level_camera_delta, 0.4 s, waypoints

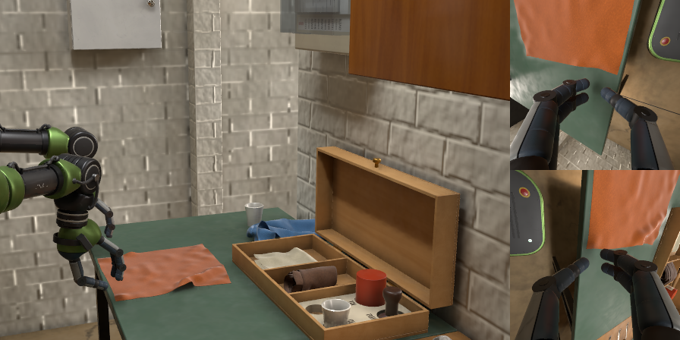R -303 528 1295, 42 86 29, 70 -52 49, 16, tips 0 -17 145, 12 16 146, -12 16 146. L -383 529 1582, 42 89 16, -83 45 -32, 16, tips 0 17 146, 12 -16 147, -12 -16 147. Base. Camera 586, 0 23 97, 100 0 0

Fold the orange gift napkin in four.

R501500502500500500501t500500500i500500500m500500501 L502501501500500500500t500500500i500499499m500500500 B500500500
